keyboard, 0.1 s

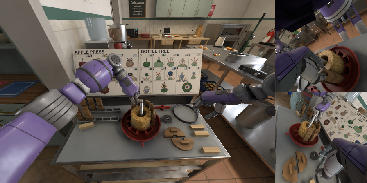R 280 319 252, 0 100 0, -73 0 68, 22, tips 15 28 124, 24 65 125, 6 65 125, -10 40 66. L -23 350 364, 22 97 14, -61 2 79, 5, tips 15 -38 124, 23 -57 125, 7 -57 125, -10 -43 55. Base. Head -12 38. Camera 517, 0 61 79, 100 0 0

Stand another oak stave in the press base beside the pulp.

R> x1 L> f3 x5
